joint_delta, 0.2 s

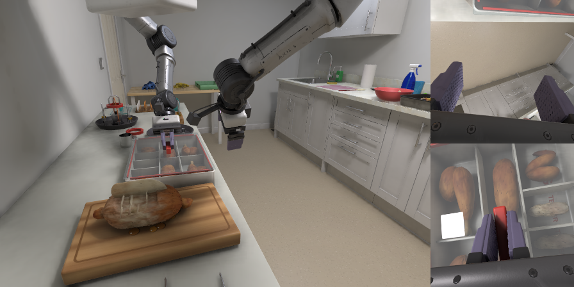R joints -56 -10 -29 96 -6 -10 142, 23 83 93, 51 47 -72, 69 -73 0, 16. L joints -26 76 -45 127 65 -56 -7, 40 328 189, -48 -29 -83, -59 -60 55, 94. Torso joints 767. Base. Camera 599 613 393, -80 -47 -36, -51 86 -1

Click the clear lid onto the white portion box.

R510500503483505508500484 B500500500
